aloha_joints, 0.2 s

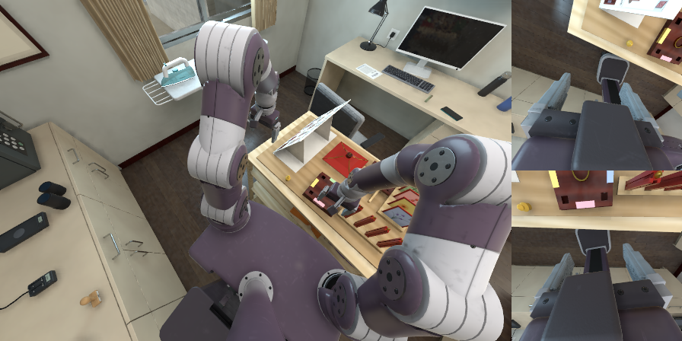R joints -20 19 25 120 0 17 21, 339 -85 246, 0 0 -100, 0 -100 0, 94. L joints 17 12 14 110 0 44 -17, 392 291 365, 0 0 -100, 0 -100 0, 94. Torso joints 903. Base. Head 36 62. Camera -6 39 910, 38 28 -88, 59 -81 0
[0.301, 0.204, 0.249, 1.919, 0.002, 0.770, -0.302, 1.00, -0.356, 0.324, 0.429, 2.093, -0.003, 0.298, 0.359, 1.00, 0.903, 0.000, 0.000, 0.000, 0.635, 1.075]

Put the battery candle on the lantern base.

[0.300, 0.203, 0.249, 1.920, 0.001, 0.770, -0.300, 1.00, -0.356, 0.322, 0.430, 2.095, -0.001, 0.296, 0.357, 1.00, 0.903, 0.002, -0.006, 0.077, 0.635, 1.075]
